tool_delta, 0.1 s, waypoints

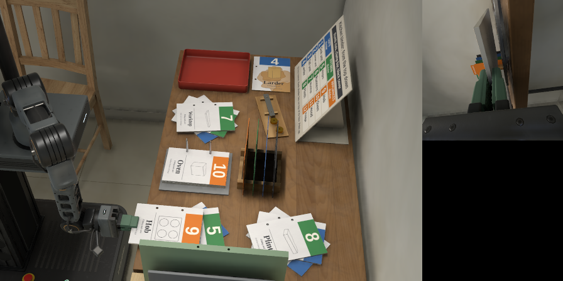R -233 1435 1011, 100 1 -9, -1 100 0, 4. Base. Camera 1464, 0 73 69, 100 0 0

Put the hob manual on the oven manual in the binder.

R478440518500501500496 B500500500
